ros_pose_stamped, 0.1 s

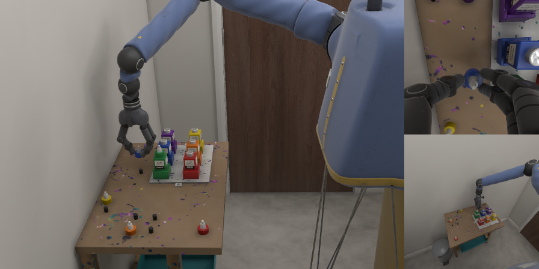R 817 -199 89, 1 0 -100, -99 10 -1, 24, tips 0 -23 175, 15 23 177, -15 23 177. Base. Camera 413 1325 946, 9 -88 -46, -100 -7 -6
pose: {position: {x: 0.8166, y: -0.1987, z: 0.0892}, orientation: {x: -0.669, y: 0.743, z: -0.003, w: 0.000}}
gripper: {position: 0.0241}
thumb: {thumb_x: 0.0000, thumb_y: -0.0234, thumb_z: 0.1754}
index: {index_x: 0.0152, index_y: 0.0233, index_z: 0.1772}
middle: {middle_x: -0.0152, middle_y: 0.0230, middle_z: 0.1773}
base: {forward: 0.0000, left: 0.0000, turn_left: 0.000}

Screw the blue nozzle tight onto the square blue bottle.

pose: {position: {x: 0.7990, y: -0.2058, z: 0.1057}, orientation: {x: -0.798, y: 0.602, z: 0.002, w: -0.001}}
gripper: {position: 0.0093}
thumb: {thumb_x: 0.0000, thumb_y: -0.0103, thumb_z: 0.1704}
index: {index_x: 0.0152, index_y: 0.0126, index_z: 0.1740}
middle: {middle_x: -0.0152, middle_y: 0.0121, middle_z: 0.1741}
